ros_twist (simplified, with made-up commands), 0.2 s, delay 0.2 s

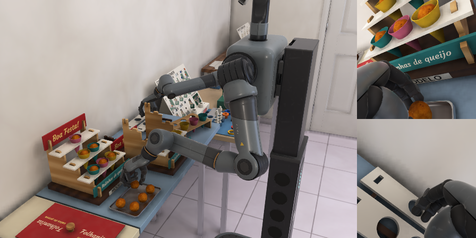R 663 -211 57, 0 0 -100, 100 4 0, 57, tips 16 10 124, 27 84 125, 6 84 125, -13 40 66. L 407 335 39, 0 0 -100, -84 -54 0, 30, tips 17 -24 123, 26 -71 125, 6 -70 125, -13 -40 60. Base. Camera -256 1287 837, 40 -81 -42, -90 -44 -1

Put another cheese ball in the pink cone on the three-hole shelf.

right_twist: {linear: {x: 0.000, y: 0.000, z: 0.000}, angular: {x: 0.00, y: 0.00, z: 0.00}}
right_gripper: {position: 0.058}
right_thumb: {thumb_x: 0.000, thumb_y: 0.000, thumb_z: 0.000}
right_index: {index_x: 0.000, index_y: 0.000, index_z: 0.000}
right_middle: {middle_x: 0.000, middle_y: 0.000, middle_z: 0.000}
right_ring: {ring_x: 0.000, ring_y: 0.000, ring_z: 0.000}
left_twist: {linear: {x: -0.036, y: -0.157, z: 0.146}, angular: {x: 0.00, y: 0.00, z: 0.00}}
left_gripper: {position: 0.015}
left_thumb: {thumb_x: 0.000, thumb_y: 0.000, thumb_z: 0.000}
left_index: {index_x: 0.000, index_y: 0.000, index_z: 0.000}
left_middle: {middle_x: 0.000, middle_y: 0.000, middle_z: 0.000}
left_ring: {ring_x: 0.000, ring_y: 0.000, ring_z: 0.000}
cmd_vel: {linear: {x: 0.000, y: 0.000}, angular: {z: 0.00}}
